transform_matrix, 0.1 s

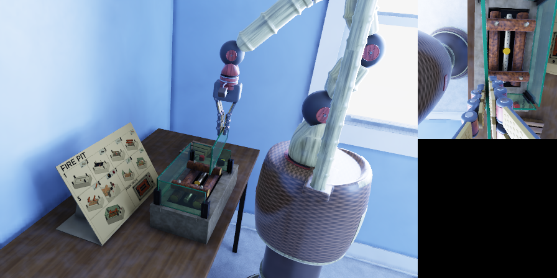R 342 105 337, 2 -1 -100, 97 22 2, 4. Base. Camera -61 1086 793, 38 -82 -43, -89 -45 8
matrix: -0.224 0.974 0.019 0.342 0.974 0.224 -0.009 0.105 -0.013 0.017 -1.000 0.337; gripper: 0.004
base: 0.000 0.000 0.000

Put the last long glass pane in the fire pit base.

matrix: -0.156 0.988 0.003 0.311 0.988 0.156 0.001 0.139 0.001 0.003 -1.000 0.318; gripper: 0.000
